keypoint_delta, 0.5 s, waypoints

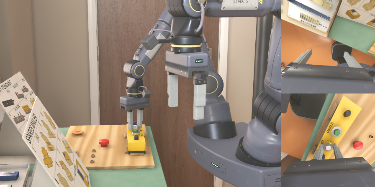R -24 444 1533, 0 100 0, -81 0 -58, 33. L 95 205 851, 0 100 0, -36 0 93, 110. Base. Camera 523, 0 20 98, 100 0 0

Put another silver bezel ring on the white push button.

R500501499475501461525501542 L500500500500500500500500500 B500500500
